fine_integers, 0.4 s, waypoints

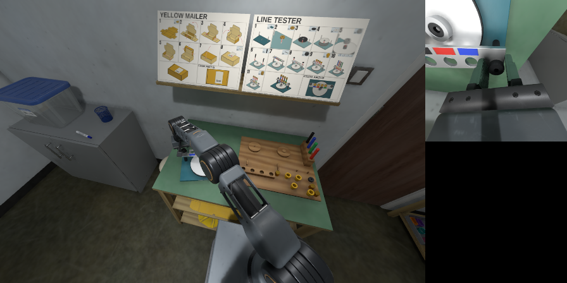R 492 459 115, -1 0 -100, -47 88 0, 33. Base. Camera 17 184 774, 65 15 -74, 22 -98 0
49191,45897,11545,7572,-30386,30,3324,0,0,0

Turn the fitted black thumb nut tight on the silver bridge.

49185,45824,11514,8008,-30292,27,1593,21,0,-1
